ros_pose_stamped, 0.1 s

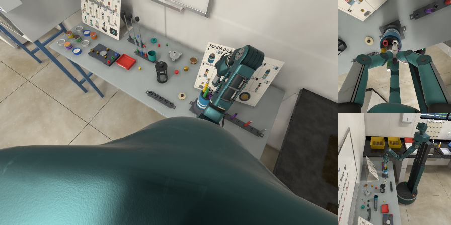R 536 -113 1110, 0 1 -100, -94 -34 0, 8, tips 0 -13 151, 11 6 151, -10 6 152. Base. Head 15 67. Camera 87 15 1688, 38 10 -92, 25 -97 0
pose: {position: {x: 0.5362, y: -0.1134, z: 1.1105}, orientation: {x: -0.819, y: 0.573, z: 0.004, w: 0.005}}
gripper: {position: 0.0078}
thumb: {thumb_x: 0.0000, thumb_y: -0.0126, thumb_z: 0.1515}
index: {index_x: 0.0111, index_y: 0.0064, index_z: 0.1513}
middle: {middle_x: -0.0096, middle_y: 0.0055, middle_z: 0.1518}
base: {forward: 0.0000, left: 0.0000, turn_left: 0.000}
head: {pan: 0.254, tilt: 1.163}

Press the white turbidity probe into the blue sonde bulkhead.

pose: {position: {x: 0.5362, y: -0.1134, z: 1.0984}, orientation: {x: -0.819, y: 0.573, z: 0.003, w: 0.005}}
gripper: {position: 0.0000}
thumb: {thumb_x: 0.0000, thumb_y: 0.0028, thumb_z: 0.1432}
index: {index_x: -0.0090, index_y: -0.0056, index_z: 0.1381}
middle: {middle_x: 0.0116, middle_y: -0.0066, middle_z: 0.1375}
base: {forward: 0.0001, left: 0.0000, turn_left: 0.000}
